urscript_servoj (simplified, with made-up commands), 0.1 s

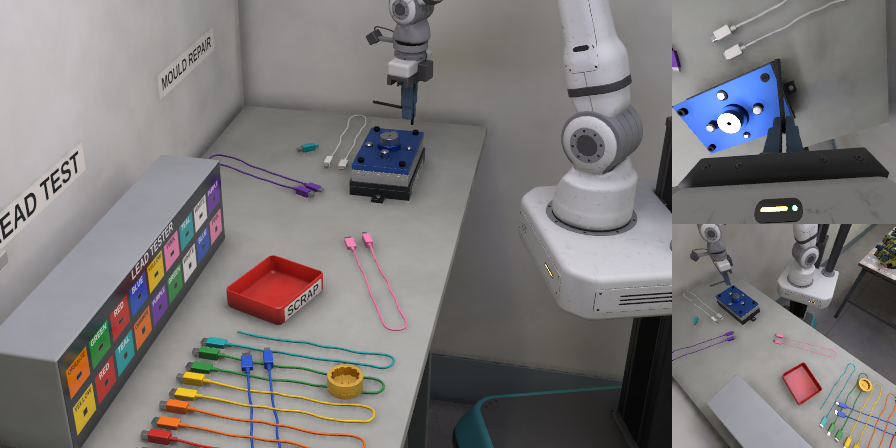R joints 46 13 120 0 48 -9, 353 -301 113, 0 1 -100, -60 -80 0, 5. Torso joints 427. Camera 700 1520 881, -9 -87 -49, -99 11 -1
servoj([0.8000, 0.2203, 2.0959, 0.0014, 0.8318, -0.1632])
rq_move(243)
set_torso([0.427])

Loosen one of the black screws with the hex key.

servoj([0.7994, 0.2205, 2.1009, 0.0010, 0.8265, -0.2057])
rq_move(255)
